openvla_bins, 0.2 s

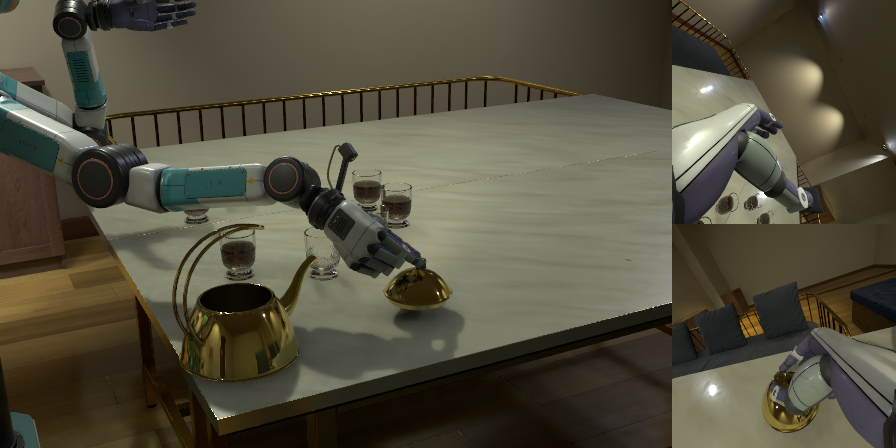R 115 51 1206, 84 48 27, 12 32 -94, 3, tips 15 31 121, 15 65 122, 7 32 70, -8 29 64, -17 31 57. L -346 -474 1740, 85 -3 -53, -52 17 -84, 93, tips 15 10 122, 21 -103 119, 4 -105 123, -13 -106 119, -28 -101 98. Camera 521, -3 -95 -32

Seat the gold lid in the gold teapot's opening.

116 105 117 128 128 128 1 127 128 129 128 128 128 128 128 128 128 128 128 128 128 127 128 128 128 128 128 128 255 128 128 128 128 128 128 128 128 128 128 128 128 128 128 128
